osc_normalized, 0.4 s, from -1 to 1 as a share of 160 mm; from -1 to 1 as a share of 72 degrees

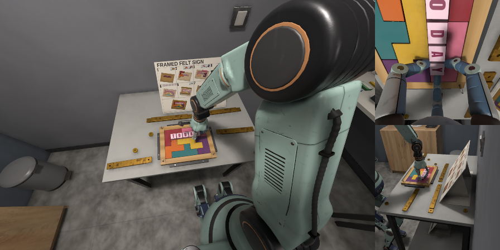R 369 99 36, 1 0 -100, 87 -50 1, 31, tips 0 -25 146, 21 12 146, -20 11 146. Base. Camera 45 200 656, 52 -7 -85, -14 -99 0

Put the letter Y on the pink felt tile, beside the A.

[0.000, 0.000, -0.005, 0.000, 0.000, 0.000, 0.56, 0.000, -0.039, 0.012, 0.038, 0.038, 0.018, -0.013, 0.014, 0.005, 0.000, 0.000, 0.000]
